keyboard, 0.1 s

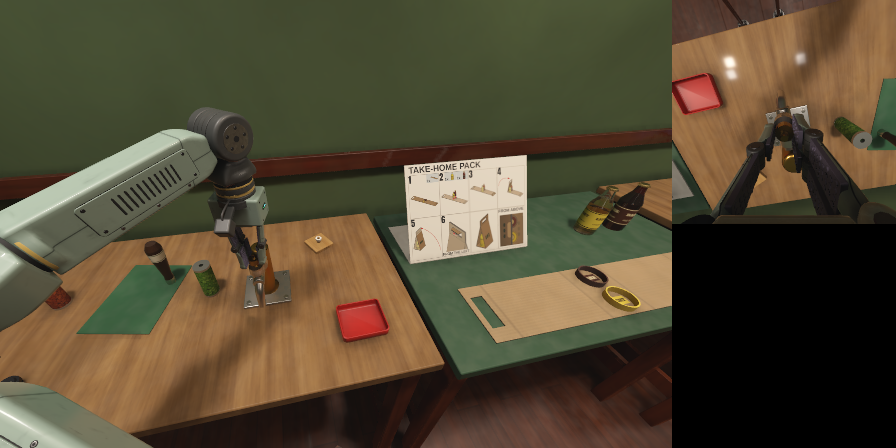R -169 366 386, 0 100 0, -100 0 2, 21. Base. Camera 1363, 0 60 80, 100 0 0

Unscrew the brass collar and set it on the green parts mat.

> q12 x21
